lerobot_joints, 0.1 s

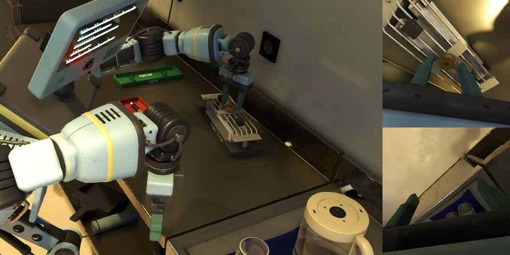R joints 24 129 34 110 131 -91 36, 424 -338 211, 0 0 -100, 0 100 0, 110. L joints 139 39 -89 62 -85 102 -105, 648 350 103, 0 0 -100, -79 62 0, 48. Torso joints 250. Base. Camera 415 -1079 881, 6 85 -53, 99 -1 11
{"right_j1.pos": 23.6, "right_j2.pos": 128.5, "right_j3.pos": 33.6, "right_j4.pos": 110.3, "right_j5.pos": 130.7, "right_j6.pos": -90.6, "right_j7.pos": 36.5, "right_grip.pos": 100, "left_j1.pos": 138.8, "left_j2.pos": 39.5, "left_j3.pos": -89.4, "left_j4.pos": 61.9, "left_j5.pos": -85.3, "left_j6.pos": 101.9, "left_j7.pos": -105.1, "left_grip.pos": 43, "t1.pos": 250.2, "forward.pos": 0.0, "left.pos": 0.0, "turn_left.pos": 0.0}

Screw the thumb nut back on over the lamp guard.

{"right_j1.pos": 23.9, "right_j2.pos": 128.6, "right_j3.pos": 33.7, "right_j4.pos": 110.1, "right_j5.pos": 130.8, "right_j6.pos": -90.9, "right_j7.pos": 36.4, "right_grip.pos": 100, "left_j1.pos": 143.6, "left_j2.pos": 38.6, "left_j3.pos": -90.7, "left_j4.pos": 60.9, "left_j5.pos": -82.9, "left_j6.pos": 105.1, "left_j7.pos": -104.9, "left_grip.pos": 43, "t1.pos": 248.2, "forward.pos": 0.0, "left.pos": -0.1, "turn_left.pos": 0.0}
